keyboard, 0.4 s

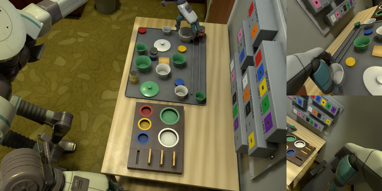R -135 739 146, 0 100 0, 99 0 -12, 119, tips 21 -14 152, 30 130 154, 6 130 155. L 239 994 1071, 0 100 0, -79 0 61, 83, tips 22 -8 153, 34 -111 155, 9 -110 155. Base. Camera 1060, 0 84 54, 100 1 0

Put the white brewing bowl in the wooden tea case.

L> x17 thumb 0 -3 1 index 0 4 0
